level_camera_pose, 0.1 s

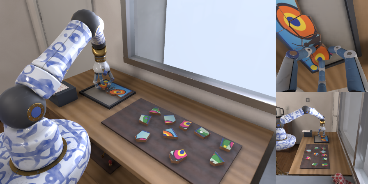R -205 540 999, -1 100 1, -99 -1 14, 41, tips 0 -28 146, 25 14 146, -25 14 146. Base. Camera 576, -1 51 86, 100 2 0
R449635500499600501401499514041t500500500i500500500m500500500 B500500500

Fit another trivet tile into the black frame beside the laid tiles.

R449636500499600501401499513026t500503500i495499499m504497498
